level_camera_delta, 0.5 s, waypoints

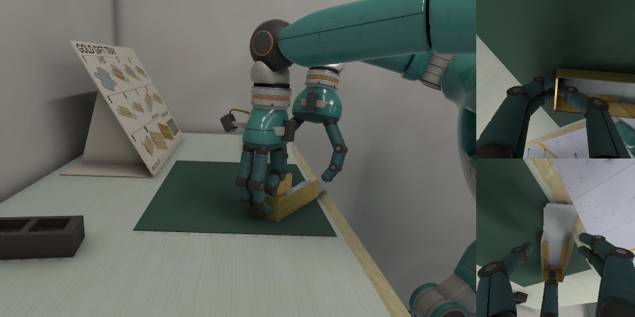R 130 185 653, -15 97 -20, 87 3 -49, 71, tips 0 -44 145, 12 44 147, -12 44 147. L 44 210 536, -3 100 -6, 59 6 80, 0, tips 0 9 144, 12 -5 145, -12 -5 146. Base. Camera 234, 1 25 97, 100 -3 0

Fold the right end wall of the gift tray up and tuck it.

R499521496500496501456t500523500i500477500m500476500 L500501500t500482490i500514493m500515492 B500500500
